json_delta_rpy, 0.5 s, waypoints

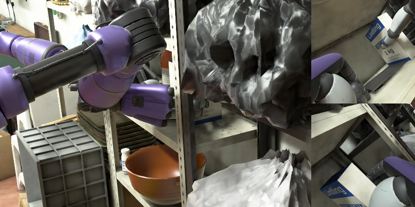R 847 -53 108, 97 18 -17, 19 -98 0, 56, tips 26 41 217, 36 123 219, 7 123 219, -22 120 213, -48 121 191. L 813 199 20, 55 -30 -78, -69 37 -62, 0, tips 36 -76 141, 31 -81 217, 10 -76 130, -18 -70 116, -39 -68 104. Camera 57 -1507 614, 39 87 -31, 90 -43 -7

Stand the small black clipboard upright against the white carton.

{"right": {"position": {"x": -0.1, "y": -0.6, "z": 0.8}, "rotation": {"roll": 0.3, "pitch": 0.0, "yaw": -0.1}, "grip": 0.24, "thumb": {"thumb_x": 3.6, "thumb_y": 30.2, "thumb_z": -7.1}, "index": {"index_x": -0.7, "index_y": -17.7, "index_z": -3.9}, "middle": {"middle_x": 0.5, "middle_y": -10.7, "middle_z": -3.1}, "ring": {"ring_x": 0.6, "ring_y": -4.0, "ring_z": -1.0}, "little": {"little_x": 0.0, "little_y": -0.2, "little_z": 0.0}}, "left": {"position": {"x": -1.1, "y": -17.2, "z": 8.7}, "rotation": {"roll": 0.4, "pitch": 0.3, "yaw": -1.0}, "thumb": {"thumb_x": 0.1, "thumb_y": -0.7, "thumb_z": -0.1}, "index": {"index_x": -0.7, "index_y": -4.1, "index_z": 1.1}, "middle": {"middle_x": 0.0, "middle_y": 0.0, "middle_z": -0.1}, "ring": {"ring_x": -0.1, "ring_y": 0.3, "ring_z": 0.3}, "little": {"little_x": -0.5, "little_y": 0.4, "little_z": -0.2}}}
